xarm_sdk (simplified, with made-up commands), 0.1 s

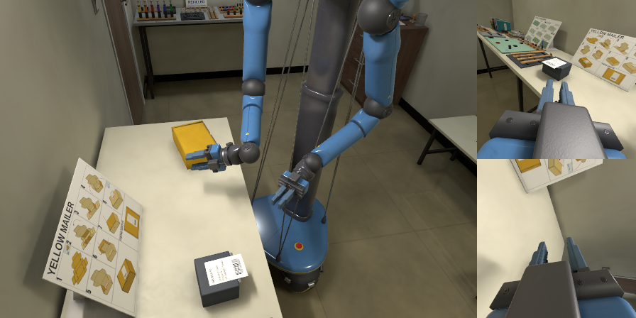R 493 -170 154, 52 -80 -31, 17 -26 95, 40. L 427 175 132, 99 4 -10, 4 -100 2, 16. Base. Camera 1057 535 929, -58 -49 -65, -66 75 2
right.set_servo_cartesian([493.3, -170.5, 153.6, 108.0, 0.1, 33.3])
right.set_gripper_position(366)
left.set_servo_cartesian([426.8, 174.9, 132.3, 166.7, -83.9, 15.6])
left.set_gripper_position(146)
base.move(0.0, 0.0, 0.0)

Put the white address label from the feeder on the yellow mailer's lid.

right.set_servo_cartesian([492.2, -169.7, 154.3, 107.9, 0.1, 33.3])
left.set_servo_cartesian([425.7, 175.8, 132.7, 166.8, -83.9, 15.5])
base.move(34.3, 50.4, 6.3)
